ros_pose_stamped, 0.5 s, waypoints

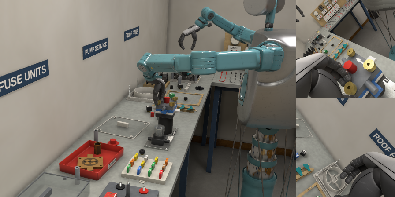R 474 -340 344, 0 0 -100, 97 26 0, 36, tips 14 21 124, 24 72 125, 6 73 125. L 518 200 178, -1 2 -100, 18 98 1, 29, tips 15 -25 124, 24 -69 125, 6 -69 125. Base. Camera 189 1695 699, 23 -92 -32, -97 -26 4
right_pose: {position: {x: 0.4739, y: -0.3403, z: 0.3441}, orientation: {x: 0.609, y: 0.793, z: 0.001, w: 0.002}}
right_gripper: {position: 0.0361}
right_thumb: {thumb_x: 0.0145, thumb_y: 0.0215, thumb_z: 0.1241}
right_index: {index_x: 0.0238, index_y: 0.0725, index_z: 0.1251}
right_middle: {middle_x: 0.0063, middle_y: 0.0727, middle_z: 0.1253}
left_pose: {position: {x: 0.5180, y: 0.1999, z: 0.1779}, orientation: {x: -0.091, y: -0.996, z: -0.007, w: 0.006}}
left_gripper: {position: 0.0292}
left_thumb: {thumb_x: 0.0153, thumb_y: -0.0248, thumb_z: 0.1241}
left_index: {index_x: 0.0235, index_y: -0.0689, index_z: 0.1252}
left_middle: {middle_x: 0.0058, middle_y: -0.0693, middle_z: 0.1251}
base: {forward: 0.0000, left: 0.0000, turn_left: 0.000}

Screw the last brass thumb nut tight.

right_pose: {position: {x: 0.4723, y: -0.3388, z: 0.3451}, orientation: {x: 0.609, y: 0.793, z: 0.003, w: -0.001}}
right_gripper: {position: 0.0360}
right_thumb: {thumb_x: 0.0146, thumb_y: 0.0212, thumb_z: 0.1241}
right_index: {index_x: 0.0237, index_y: 0.0715, index_z: 0.1251}
right_middle: {middle_x: 0.0063, middle_y: 0.0728, middle_z: 0.1253}
left_pose: {position: {x: 0.5170, y: 0.2006, z: 0.1789}, orientation: {x: 0.337, y: -0.942, z: -0.005, w: 0.003}}
left_thumb: {thumb_x: 0.0151, thumb_y: -0.0253, thumb_z: 0.1241}
left_index: {index_x: 0.0245, index_y: -0.0681, index_z: 0.1252}
left_middle: {middle_x: 0.0068, middle_y: -0.0693, middle_z: 0.1251}
base: {forward: 0.0000, left: 0.0001, turn_left: 0.001}
